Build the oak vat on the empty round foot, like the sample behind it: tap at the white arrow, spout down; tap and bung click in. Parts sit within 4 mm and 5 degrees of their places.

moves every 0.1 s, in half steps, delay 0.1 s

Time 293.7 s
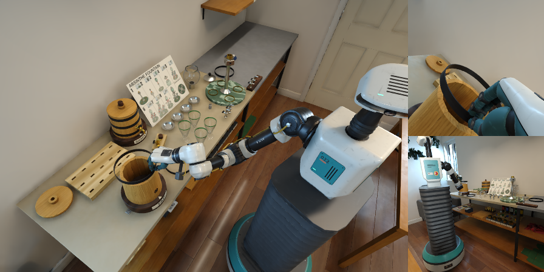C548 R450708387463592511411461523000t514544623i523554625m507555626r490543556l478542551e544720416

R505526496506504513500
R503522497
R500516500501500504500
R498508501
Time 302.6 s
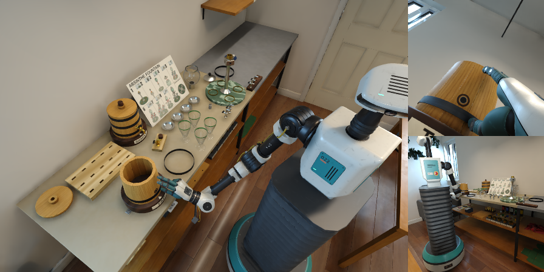C548 R454748387406522525479402505088t514544624i537642598m517652602r490543556l479542551e563728415

R515496495i499500500m499501500
R521496494i495501500m494501500
R529498491i493502500m491500501
R531496491i493501499m491500500
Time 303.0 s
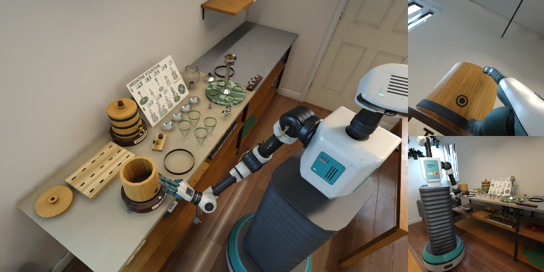C548 R457748386406522525479402505089t514543624i535642598m515653602r490543556l479542551e565729416

R522498496m494501500
Ri497500500
Rm498500500
hold
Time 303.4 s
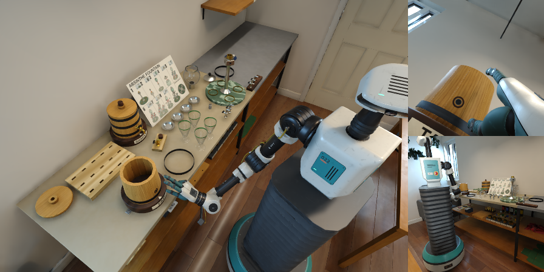C548 R461748385406522525479402505090t514543624i528643597m506654602r490543556l479542551e568730416

R501496498
hold
R494498500498500499500
R480502504497500497500
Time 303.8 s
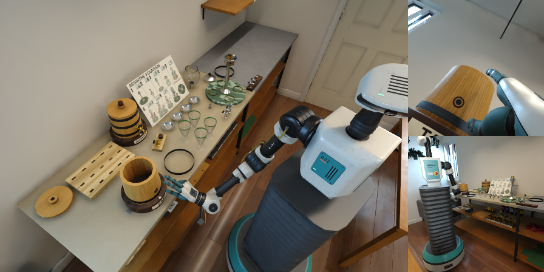C548 R460748385406522525479402505090t514543624i527643597m505653602r490543556l479542551e568730416

R468504505498500494500
R468504505500500494500
R472502504
R478498504499500498500
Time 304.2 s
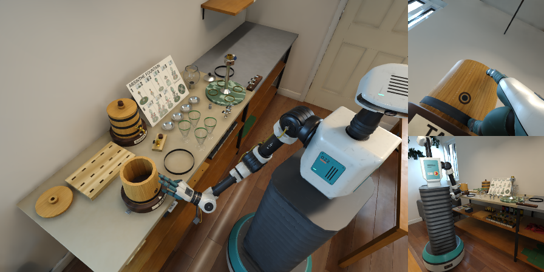C548 R454750386406526524475403506090t513543624i527643597m505653602r490543556l479542551e564729415

R487496504
hold
R487496504
R486492502
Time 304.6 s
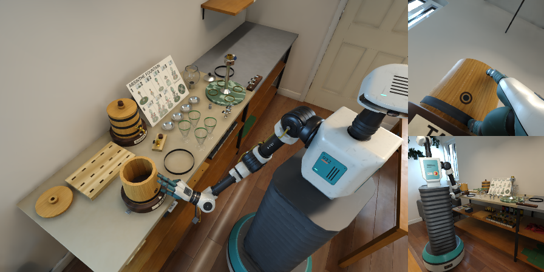C548 R454750386407527524474404507091t514543624i527643597m505653602r490543556l479542551e563729415

R486488502
R484486503
R485486505
R485484505
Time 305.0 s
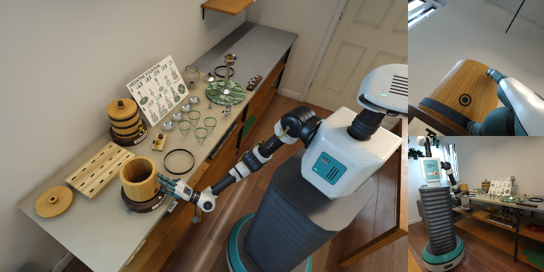C548 R454748386407527524474404507095t513538625i527643597m505653602r490543556l479542551e564729416

R484486503
R484490503
hold
hold
R484490503
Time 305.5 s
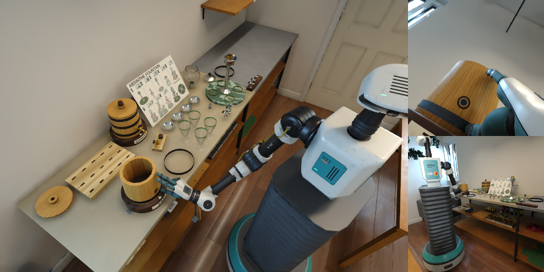C548 R454747386407528524473404507096t513534626i527643597m505653602r490543556l479542551e564729417

R484486503
R484484503
R487484504
R487486504
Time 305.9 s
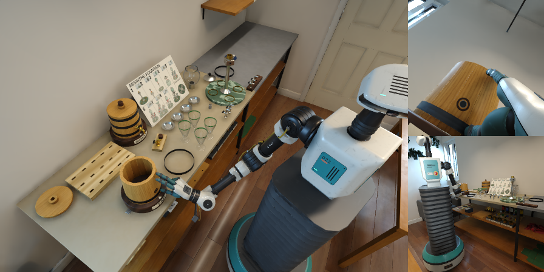C548 R453746386407528524473404507096t513531627i527643597m505653602r490543556l479542551e564729417

hold
R486492502
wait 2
R490490503
R492488502
hold
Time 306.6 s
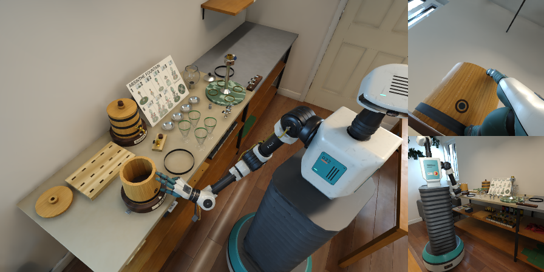C548 R453745386407528524473404507096t513531627i527643597m505653602r490543556l479542551e564729418

hold
hold
hold
R510488497
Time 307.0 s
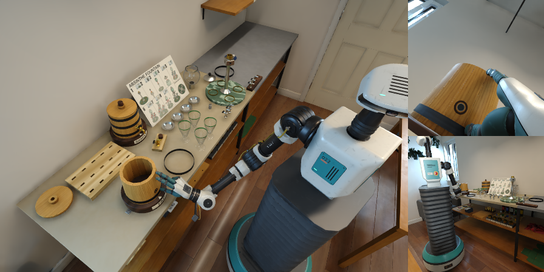C548 R453744386407528524473404507096t514534626i527643597m505653602r490543556l479542551e564729418

R529482491502500501500
R549482489513500496500
R560480492524502491500
R562480498538502482500
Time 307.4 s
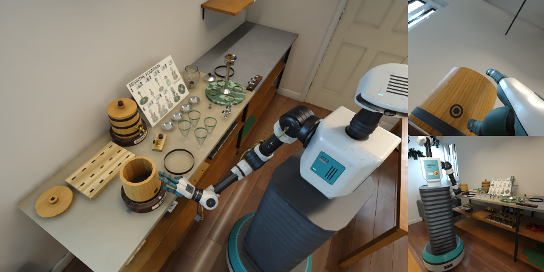C548 R459742386407528526472404501090t514543624i527643597m505653602r490543556l479542551e572730422

R557480502550500479500
R552478501556496479500
R552474499559494480500
R555468496560492484500
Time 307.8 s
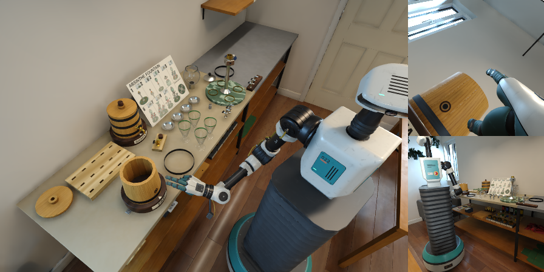C548 R471738386411530535459414469090t514543624i527643597m505653602r490543556l479542551e582728431

R557464495561490486500
R550462500559490488500
R536464508560494490500
R515470521562500490500
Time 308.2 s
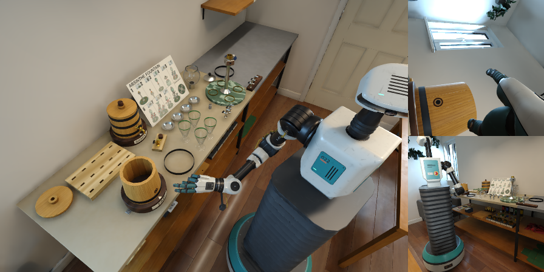C548 R481732386412524540454435439090t514543624i527643597m505653602r490543556l479542551e589725439

R495476533560504490500
R484482536560506490500
R480486537561506488500
R479488534561504488500
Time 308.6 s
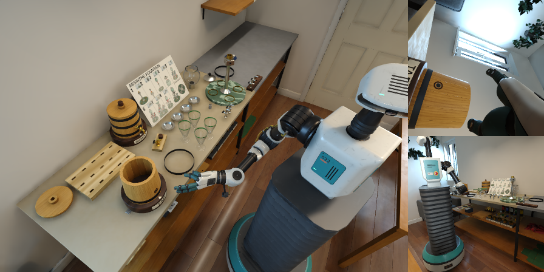C548 R481727393414511549450470419090t514543624i527643597m505653602r490543556l479542551e588721447

R481486527561500488500
R482490522561498486500
R482490518561494486500
R483492513559490486500
